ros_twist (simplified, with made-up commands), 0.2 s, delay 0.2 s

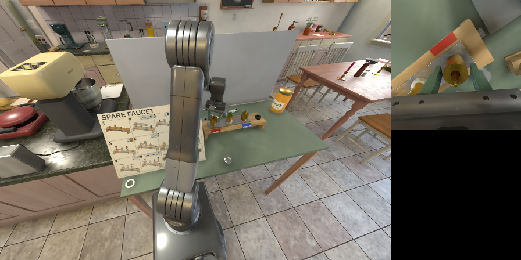R 479 -278 127, 1 -1 -100, 52 85 0, 51. Base. Head -14 46. Camera -90 -20 662, 68 -16 -72, -24 -97 0

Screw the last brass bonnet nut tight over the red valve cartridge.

twist: {linear: {x: 0.002, y: 0.004, z: -0.001}, angular: {x: -0.04, y: 0.01, z: 1.87}}
gripper: {position: 0.051}
cmd_vel: {linear: {x: 0.000, y: 0.000}, angular: {z: 0.00}}
head: {pan: 0.00, tilt: 0.00}
